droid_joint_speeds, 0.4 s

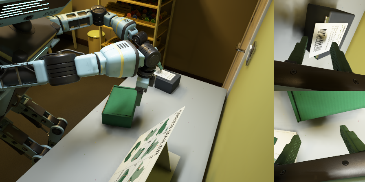R joints 139 3 -115 43 -57 92 38, 643 -85 152, -10 1 -99, 4 100 1, 80. L joints 132 44 -112 78 -84 35 -84, 727 263 89, 60 -32 -74, 65 -35 68, 46. Torso joints 339. Base. Camera 659 -756 705, -3 79 -62, 99 10 7

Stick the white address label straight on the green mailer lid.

[0.00, 0.00, 0.00, 0.00, 0.00, 0.00, 0.00, 0.27, -0.01, -0.01, 0.00, -0.02, 0.01, 0.00, -0.01, 0.94, 0.000, 0.000, 0.000, 0.000]
